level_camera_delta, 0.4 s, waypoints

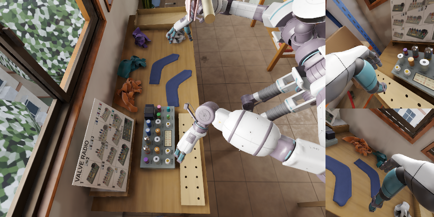R 66 816 1033, 0 100 0, -100 0 -4, 119, tips 21 -14 152, 30 130 154, 6 130 155. L 47 852 263, -3 100 -1, 58 2 82, 61, tips 21 -17 153, 34 -98 155, 9 -99 154. Base. Camera 1867, -6 86 51, 100 7 0

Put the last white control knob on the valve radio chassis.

done
